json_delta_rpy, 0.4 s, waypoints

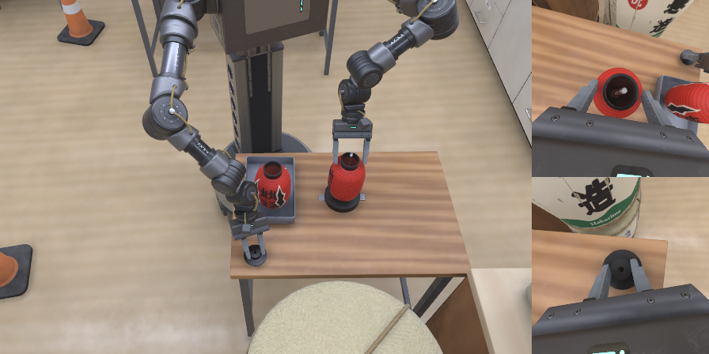R 661 -284 767, 53 -2 -85, -4 -100 0, 35. L 562 66 949, 51 -20 -83, -37 -93 -1, 77. Base. Camera 1258 -458 2032, -55 20 -81, 36 93 -1

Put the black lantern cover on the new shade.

{"right": {"position": {"x": -0.3, "y": 0.4, "z": 3.8}, "grip": 0.28}, "left": {"position": {"x": -1.0, "y": 0.1, "z": 4.2}, "rotation": {"roll": 0.0, "pitch": 0.1, "yaw": 0.0}, "grip": 0.73}}
